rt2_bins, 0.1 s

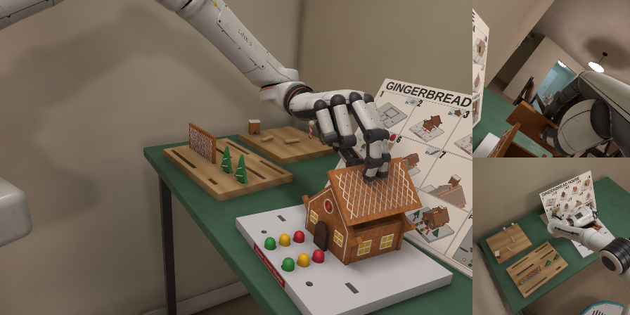R 564 -484 943, -35 -61 -71, -34 -62 70, 3, tips 22 53 176, 33 78 178, 8 77 178, -15 61 79, -31 59 72. Base. Camera -12 -637 1181, 74 55 -37, 61 -80 3

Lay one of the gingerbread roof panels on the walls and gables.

0 127 128 126 128 128 128 255 128 128 128 128 128 128 128 128 128 128 128 128 128 128 128 128 128 128
